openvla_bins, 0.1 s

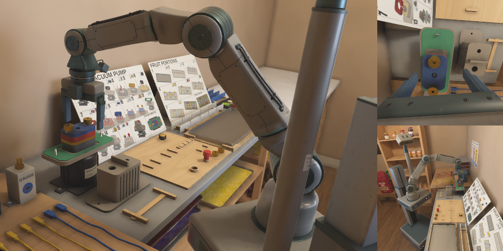R -301 -12 984, -10 93 36, 93 21 -30, 100. Base. Camera 563, 9 -93 -35

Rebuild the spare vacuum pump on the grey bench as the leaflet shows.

137 126 124 131 102 117 232 128 128 128
